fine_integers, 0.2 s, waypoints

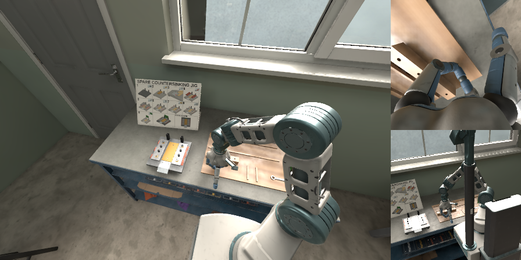R 398 163 30, 0 0 -100, -11 99 0, 0, tips 0 -6 156, 103 0 153, 0 7 156, -101 0 154. Base. Camera 17 182 727, 65 16 -74, 24 -97 0
39843,16317,3013,-1781,31354,-32,0,0,-603,15608,10299,0,15331,0,731,15622,-10079,0,15411,0,0,0

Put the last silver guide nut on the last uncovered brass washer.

39846,16322,3803,-1780,31354,-38,0,0,1397,14208,9999,0,15531,0,-2269,13322,-9879,0,15511,1,0,1
